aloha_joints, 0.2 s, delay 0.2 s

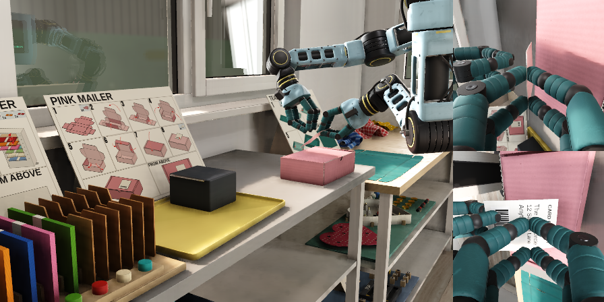R joints 68 12 -77 55 90 -106 47, 461 -83 144, -50 4 -86, 86 -5 -50, 0, tips 18 -6 130, 19 7 131, -19 9 130, -19 -4 130. L joints -4 -4 -60 105 -52 -73 55, 404 -80 140, 84 -5 -54, -54 4 -84, 0, tips 18 4 130, 19 -8 130, -19 -6 130, -19 6 130. Torso joints 743. Base. Camera -132 1220 344, 55 -81 -19, -83 -56 0
[-0.071, -0.071, -1.054, 1.841, -0.909, -1.266, 0.968, 0.00, 0.018, 0.004, 0.130, 0.019, -0.008, 0.130, -0.019, -0.006, 0.130, -0.019, 0.006, 0.130, 1.191, 0.209, -1.339, 0.956, 1.562, -1.844, 0.816, 0.00, 0.018, -0.006, 0.130, 0.019, 0.007, 0.131, -0.019, 0.009, 0.130, -0.019, -0.004, 0.130, 0.743, 0.000, 0.000, 0.000]

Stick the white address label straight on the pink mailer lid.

[-0.072, -0.065, -1.050, 1.851, -0.904, -1.266, 0.963, 0.00, 0.018, -0.004, 0.126, 0.019, 0.007, 0.123, -0.019, 0.007, 0.123, -0.019, -0.003, 0.126, 1.193, 0.200, -1.341, 0.950, 1.561, -1.845, 0.819, 0.00, 0.018, -0.005, 0.130, 0.019, 0.003, 0.129, -0.019, 0.005, 0.129, -0.019, -0.001, 0.129, 0.743, -0.001, -0.027, -0.002]
